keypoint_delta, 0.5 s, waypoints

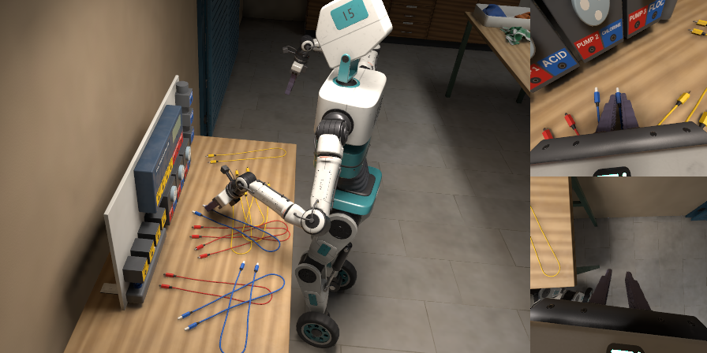R 179 1083 2197, -24 97 6, 26 0 97, 32. L -147 1257 1487, -54 77 34, 54 0 84, 12. Base. Camera 1274, 3 59 80, 100 -6 0

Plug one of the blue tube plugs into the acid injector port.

L506471503493499489506499509 B500500500
